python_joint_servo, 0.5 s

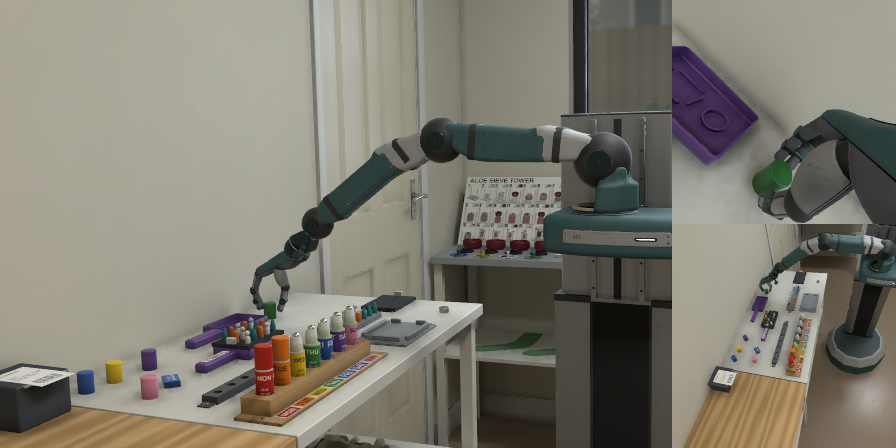R joints 83 76 52 12 0, 166 -763 32, 1 -7 -100, 12 -99 7, 37, tips 15 21 124, 21 73 126, 4 73 126. Torso joints 736. Base. Camera 1925 463 487, -86 -50 -12, -50 86 -4
arm.servo_j([1.452, 1.319, 0.906, 0.201, 0.000])
arm.gripper.move(0.037)
arm.move_thumb(0.015, 0.021, 0.124)
arm.move_index(0.021, 0.073, 0.126)
arm.move_middle(0.004, 0.073, 0.126)
torso.move(0.736)
base.move(0.000, 0.000, 0.000)

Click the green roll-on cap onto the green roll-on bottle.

arm.servo_j([1.452, 1.326, 0.894, 0.205, 0.000])
arm.gripper.move(0.024)
arm.move_thumb(0.015, 0.029, 0.124)
arm.move_index(0.021, 0.065, 0.125)
arm.move_middle(0.004, 0.066, 0.125)
